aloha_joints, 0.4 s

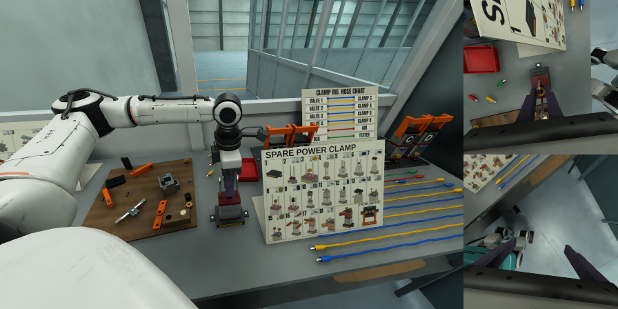R joints 142 76 -99 129 -52 113 -120, 260 -310 327, 0 0 -100, 0 -100 0, 128. L joints 97 59 -94 112 94 -91 8, 422 267 149, 0 0 -100, -72 -70 0, 23. Torso joints 377. Base. Head 36 36. Camera 141 51 542, 65 48 -59, 59 -81 0
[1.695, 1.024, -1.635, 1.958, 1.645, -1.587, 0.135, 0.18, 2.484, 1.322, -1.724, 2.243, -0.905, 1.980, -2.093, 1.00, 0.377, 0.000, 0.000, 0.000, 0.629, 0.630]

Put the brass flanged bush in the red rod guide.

[1.674, 1.025, -1.643, 1.960, 1.625, -1.567, 0.136, 0.00, 2.484, 1.322, -1.724, 2.244, -0.905, 1.980, -2.093, 1.00, 0.377, 0.000, 0.000, 0.000, 0.629, 0.631]
